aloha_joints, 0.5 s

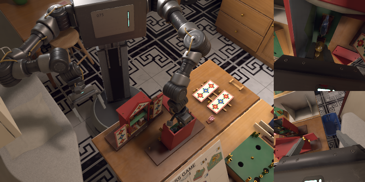R joints 87 45 -76 134 -80 -35 -28, 542 -205 341, 66 24 -71, 34 -94 0, 110. L joints 94 12 -124 71 -68 4 -97, 620 227 154, 8 21 -97, -92 -37 -15, 26. Torso joints 821. Base. Camera 1151 -151 1314, -56 15 -82, 27 96 -1
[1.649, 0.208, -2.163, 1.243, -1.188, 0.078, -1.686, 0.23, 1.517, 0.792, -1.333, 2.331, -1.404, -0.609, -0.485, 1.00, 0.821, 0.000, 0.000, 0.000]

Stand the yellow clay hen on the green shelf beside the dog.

[1.648, 0.231, -2.155, 1.261, -1.170, 0.071, -1.687, 0.18, 1.518, 0.790, -1.333, 2.331, -1.406, -0.609, -0.482, 1.00, 0.821, 0.000, 0.000, 0.000]
